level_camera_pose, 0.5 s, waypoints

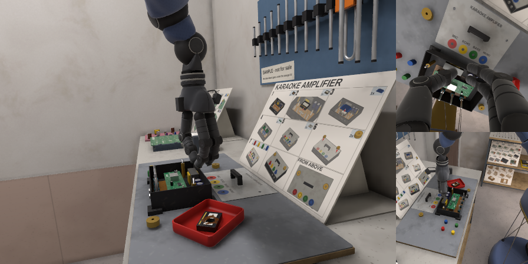R -10 159 598, 0 100 1, 58 1 -82, 19, tips 0 -22 176, 15 20 178, -15 20 178. Base. Camera 252, -1 16 99, 100 7 0
R497540400500600501558501418019t500500500i500500500m500500500 B500500500

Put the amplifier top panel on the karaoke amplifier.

R507540402500600500477500403021t500499500i500501500m500501500
